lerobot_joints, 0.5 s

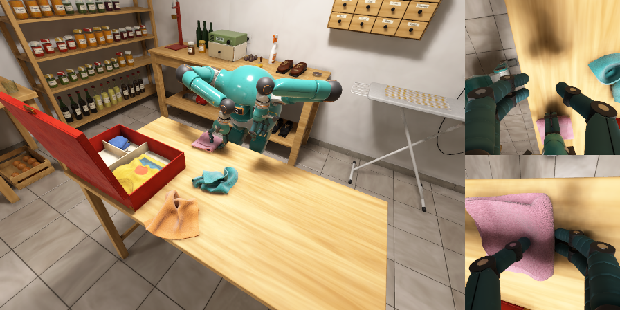R joints 141 28 -96 89 110 -88 -9, 454 39 25, 2 -25 -97, -8 97 -25, 34, tips 0 -26 146, 12 25 147, -12 25 147. L joints 153 90 -101 114 -62 93 44, 443 262 153, -1 -1 -100, 99 -17 -1, 37, tips 0 27 146, 12 -27 146, -12 -26 147. Torso joints 331. Base. Camera 1244 566 714, -68 -37 -63, -51 86 5
{"right_j1.pos": 140.7, "right_j2.pos": 27.9, "right_j3.pos": -95.8, "right_j4.pos": 88.9, "right_j5.pos": 109.6, "right_j6.pos": -88.2, "right_j7.pos": -8.7, "right_grip.pos": 27, "right_thumb_x.pos": 0.0, "right_thumb_y.pos": -25.8, "right_thumb_z.pos": 145.7, "right_index_x.pos": 11.5, "right_index_y.pos": 24.9, "right_index_z.pos": 146.8, "right_middle_x.pos": -11.5, "right_middle_y.pos": 25.3, "right_middle_z.pos": 146.6, "left_j1.pos": 153.0, "left_j2.pos": 89.7, "left_j3.pos": -100.6, "left_j4.pos": 113.8, "left_j5.pos": -62.2, "left_j6.pos": 93.4, "left_j7.pos": 43.5, "left_grip.pos": 29, "left_thumb_x.pos": 0.0, "left_thumb_y.pos": 27.3, "left_thumb_z.pos": 145.8, "left_index_x.pos": 11.5, "left_index_y.pos": -26.5, "left_index_z.pos": 146.4, "left_middle_x.pos": -11.5, "left_middle_y.pos": -26.1, "left_middle_z.pos": 146.6, "t1.pos": 330.9, "forward.pos": 0.0, "left.pos": 0.0, "turn_left.pos": 0.0}

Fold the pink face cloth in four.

{"right_j1.pos": 141.2, "right_j2.pos": 25.3, "right_j3.pos": -97.2, "right_j4.pos": 86.5, "right_j5.pos": 109.7, "right_j6.pos": -91.7, "right_j7.pos": -9.0, "right_grip.pos": 5, "right_thumb_x.pos": 0.0, "right_thumb_y.pos": -15.5, "right_thumb_z.pos": 145.9, "right_index_x.pos": 11.5, "right_index_y.pos": 15.1, "right_index_z.pos": 146.9, "right_middle_x.pos": -11.5, "right_middle_y.pos": 16.3, "right_middle_z.pos": 146.7, "left_j1.pos": 153.0, "left_j2.pos": 89.7, "left_j3.pos": -100.6, "left_j4.pos": 113.8, "left_j5.pos": -62.2, "left_j6.pos": 93.4, "left_j7.pos": 43.5, "left_grip.pos": 29, "left_thumb_x.pos": 0.0, "left_thumb_y.pos": 27.4, "left_thumb_z.pos": 145.9, "left_index_x.pos": 11.5, "left_index_y.pos": -26.3, "left_index_z.pos": 146.5, "left_middle_x.pos": -11.5, "left_middle_y.pos": -26.6, "left_middle_z.pos": 145.8, "t1.pos": 330.9, "forward.pos": -0.1, "left.pos": 0.1, "turn_left.pos": 0.0}
